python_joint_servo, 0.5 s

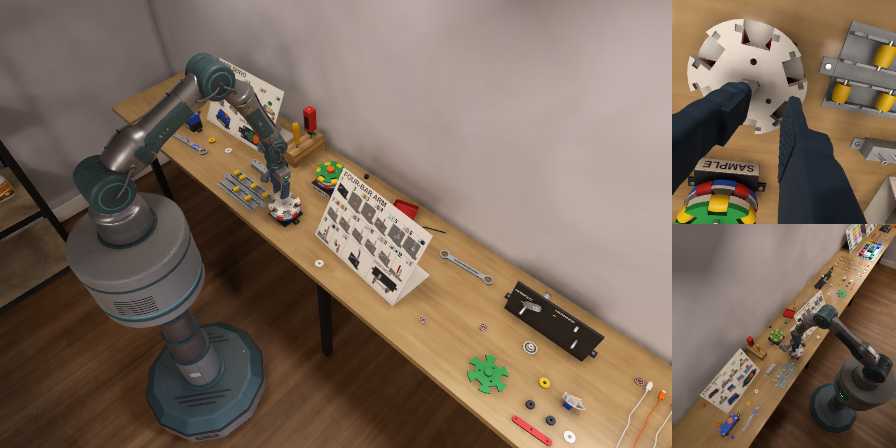R joints 57 61 98 13 22 -12, 348 -450 933, 7 4 -100, 84 54 8, 30. Torso joints 427. Base. Camera -943 -486 2235, 64 -9 -77, -16 -99 -1
arm.servo_j([0.993, 1.060, 1.708, 0.226, 0.378, -0.201])
arm.gripper.move(0.030)
torso.move(0.427)
base.move(0.000, 0.000, 0.000)

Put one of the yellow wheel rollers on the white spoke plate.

arm.servo_j([0.920, 1.069, 1.671, 0.214, 0.477, -0.826])
